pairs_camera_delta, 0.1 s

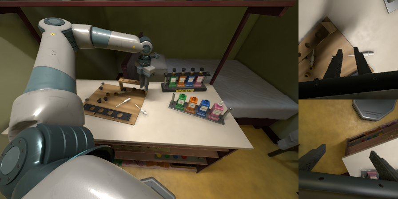R 450 158 262, 0 72 70, -83 -39 40, 128. L -36 -81 672, -6 70 71, 70 54 -47, 33. Base. Head 34 44. Camera 555, 0 -72 -70

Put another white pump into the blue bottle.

R: position x=+0 y=+0 z=+0 | L: position x=-75 y=+17 z=+48 rotation rx=-12.1 ry=-4.7 rz=+9.5 | base forward=+0 left=+0 turn_left=+0.0
